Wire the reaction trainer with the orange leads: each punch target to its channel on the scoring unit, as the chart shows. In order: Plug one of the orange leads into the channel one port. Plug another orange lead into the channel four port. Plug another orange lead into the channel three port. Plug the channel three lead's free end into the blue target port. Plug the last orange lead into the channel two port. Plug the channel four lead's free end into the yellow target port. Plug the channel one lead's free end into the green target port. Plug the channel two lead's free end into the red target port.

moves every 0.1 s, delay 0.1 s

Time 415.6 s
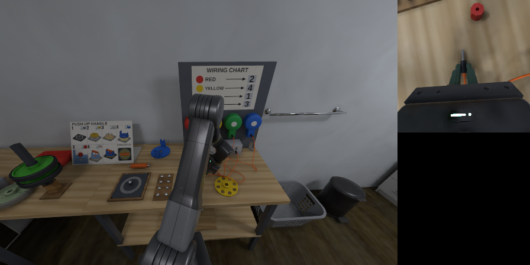C532 R508671396450587506512500599013e507543349

R502476498498502485500
R500463494496508479500
R498457491494517476500
R493458487494526481500
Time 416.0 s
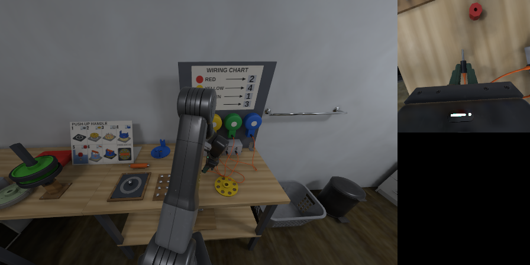C532 R509659395473596505521501598013e494530335

R489464487495533487500
R486469494497537494500
R483472505501538500500
R482477520506537505500
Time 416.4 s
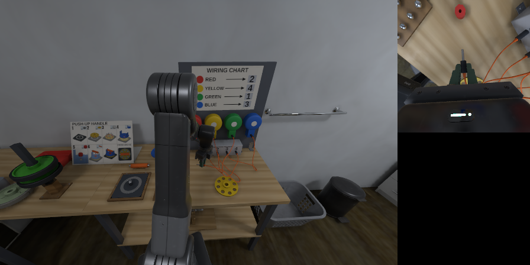C532 R504644392492599508567499575013e486523321

R481480534512535508500
R482483545517533509500
R484485550520530508500
R487488549518525506500
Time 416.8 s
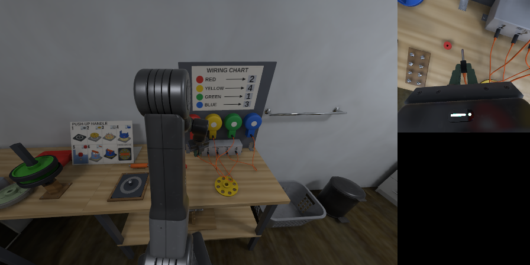C532 R496636408491594532595499531013e483522320

R490491546514519503500
R494495539509511501500
R497499530505505500500
R499501520
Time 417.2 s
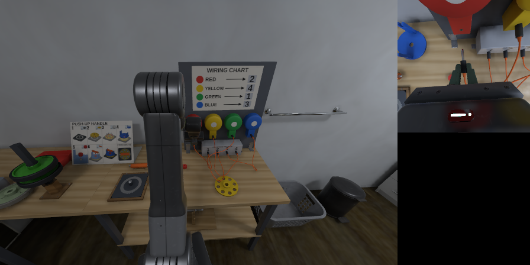C532 R492633427497587549600500507013e480525327

R499501511
R500499504
R500499500
hold
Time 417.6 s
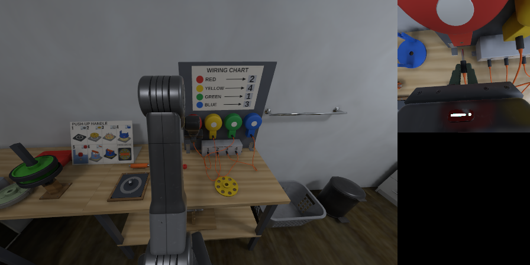C532 R492633432497586550600500506013e480527329

hold
R499499502
R499499505
R499499508
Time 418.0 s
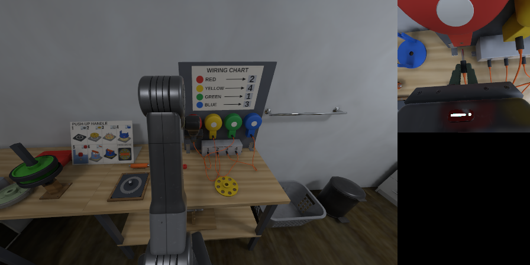C532 R491633433497586550600500506013e480527330

R499499509
R499499509
R500499508
R500498505
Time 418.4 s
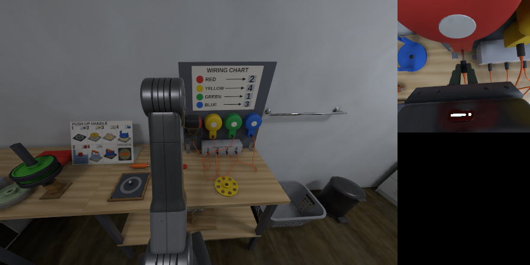C532 R491633437497587550600500506013e480529333

hold
hold
hold
hold
R499499505
